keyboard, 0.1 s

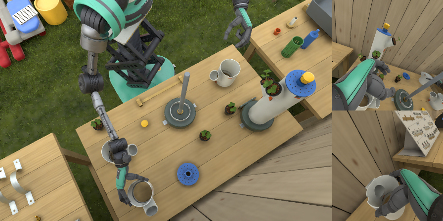R -123 992 -29, 67 57 -47, -57 1 -82, 96, tips 16 -12 123, 21 106 124, 4 102 125, -13 98 122, -28 96 106. L 285 785 588, -56 49 -67, -76 0 65, 46, tips 15 -16 124, 23 -77 125, 6 -77 125, -10 -40 66, -22 -39 60. Base. Camera 1138, 0 95 32, 100 0 0

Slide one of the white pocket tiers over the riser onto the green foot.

R> d9 r19 w3 q3 x10 thumb -2 -1 -1 middle 1 -1 -1
